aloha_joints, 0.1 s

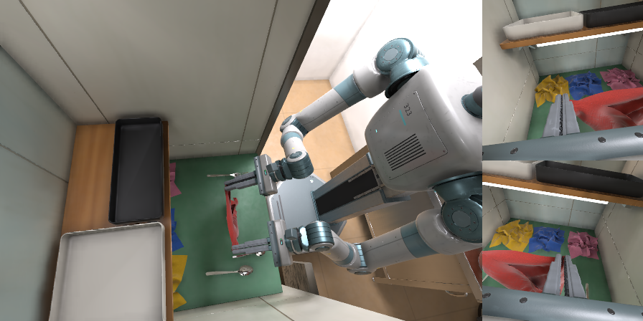R joints 28 3 -52 120 -20 -99 45, 613 14 1050, 83 0 -56, 0 -100 0, 7. L joints 6 11 -11 135 -3 -78 16, 612 226 1049, 88 0 -47, 0 -100 0, 2. Torso joints 848. Base. Camera 697 257 1850, -16 -38 -91, -98 13 12
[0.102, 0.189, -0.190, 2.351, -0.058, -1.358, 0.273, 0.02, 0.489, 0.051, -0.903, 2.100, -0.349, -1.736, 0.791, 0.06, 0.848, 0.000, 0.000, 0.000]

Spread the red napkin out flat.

[0.130, 0.181, -0.194, 2.396, -0.070, -1.388, 0.268, 0.03, 0.502, 0.071, -0.935, 2.154, -0.412, -1.724, 0.801, 0.04, 0.847, 0.000, 0.000, 0.000]
